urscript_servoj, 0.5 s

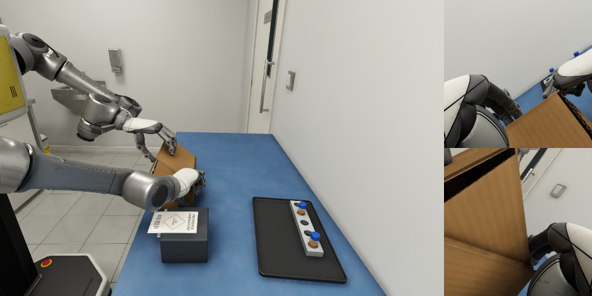R joints 68 53 -98 94 78 9 1, 704 -107 53, 23 41 -88, 46 75 47, 65, tips 12 10 134, 26 92 136, 7 91 135, -11 44 72. L joints 50 22 -72 115 -7 -100 85, 601 -24 150, 40 1 -92, -92 -2 -40, 53, tips 13 -15 134, 25 -84 136, 7 -85 135, -11 -84 131. Torso joints 789. Base. Camera 750 -716 480, 6 91 -40, 100 -5 4
servoj([1.1869, 0.9166, -1.7174, 1.6361, 1.3669, 0.1616, 0.0182]) # right
rq_move(95) # right
set_thumb([0.012, 0.010, 0.134]) # right
set_index([0.026, 0.092, 0.136]) # right
set_middle([0.007, 0.091, 0.135]) # right
set_ring([-0.011, 0.044, 0.072]) # right
servoj([0.8655, 0.3904, -1.2519, 2.0120, -0.1303, -1.7384, 1.4844]) # left
rq_move(125) # left
set_thumb([0.013, -0.015, 0.134]) # left
set_index([0.025, -0.084, 0.136]) # left
set_middle([0.007, -0.085, 0.135]) # left
set_ring([-0.011, -0.084, 0.131]) # left
set_torso([0.789])
set_base([0.000, 0.000, 0.0000])

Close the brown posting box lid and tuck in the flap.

servoj([1.1886, 0.9157, -1.7210, 1.6348, 1.3644, 0.1645, 0.0210]) # right
rq_move(96) # right
set_thumb([0.012, 0.010, 0.133]) # right
set_index([0.026, 0.091, 0.136]) # right
set_middle([0.007, 0.092, 0.135]) # right
servoj([0.8325, 0.4017, -1.3570, 1.9542, -0.3232, -1.6781, 1.5679]) # left
rq_move(138) # left
set_thumb([0.014, -0.019, 0.135]) # left
set_index([0.025, -0.084, 0.135]) # left
set_middle([0.007, -0.084, 0.135]) # left
set_base([0.000, 0.000, 0.0002])
